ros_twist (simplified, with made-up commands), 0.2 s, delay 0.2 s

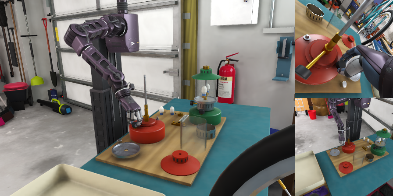R 389 -492 913, -1 0 -100, 93 -35 -1, 20, tips 12 23 104, 20 56 105, 5 56 105, -8 33 50, -17 33 45. Base. Camera 862 -1260 1281, -45 85 -28, 89 46 -4

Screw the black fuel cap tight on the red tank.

twist: {linear: {x: 0.002, y: 0.001, z: 0.001}, angular: {x: -0.01, y: -0.02, z: -1.94}}
gripper: {position: 0.005}
thumb: {thumb_x: 0.000, thumb_y: 0.000, thumb_z: 0.000}
index: {index_x: 0.000, index_y: 0.000, index_z: 0.000}
middle: {middle_x: 0.000, middle_y: 0.000, middle_z: 0.000}
ring: {ring_x: 0.000, ring_y: 0.000, ring_z: 0.000}
little: {little_x: 0.000, little_y: 0.000, little_z: 0.000}
cmd_vel: {linear: {x: 0.000, y: 0.000}, angular: {z: 0.00}}
